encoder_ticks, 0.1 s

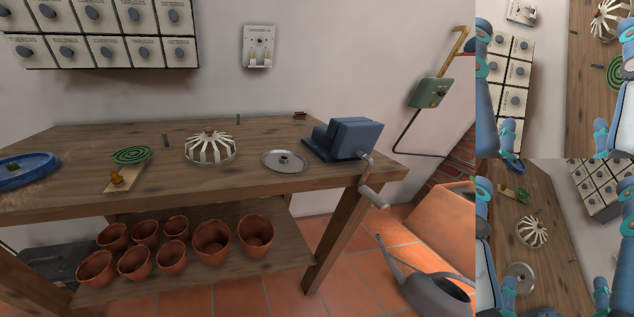R joints 10 44 27 137 106 -71 72, 343 -244 331, 43 88 -19, 90 -43 2, 126, tips 0 -73 123, 72 0 123, 0 72 123, -72 0 123. L joints 2 36 32 123 -82 73 -150, 408 348 258, 65 -74 -17, -73 -53 -42, 126, tips 0 73 123, 73 0 123, 0 -73 123, -73 0 123. Torso joints 508. Base. Head -4 32. Camera 165 -6 244, 85 -6 -53, -7 -100 0
2159,2550,2351,3612,3252,1245,2863,126,0,-73,123,72,0,123,0,72,123,-72,0,123,2076,2452,2411,3450,1112,2878,340,126,0,73,123,73,0,123,0,-73,123,-73,0,123,508,0,0,2048,2003,2409

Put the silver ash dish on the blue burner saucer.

2158,2551,2352,3612,3253,1244,2863,126,0,-73,123,72,0,123,0,72,123,-72,0,123,2076,2452,2410,3450,1111,2877,341,126,0,73,123,73,0,123,0,-73,123,-73,0,123,508,8,4,1968,2003,2409
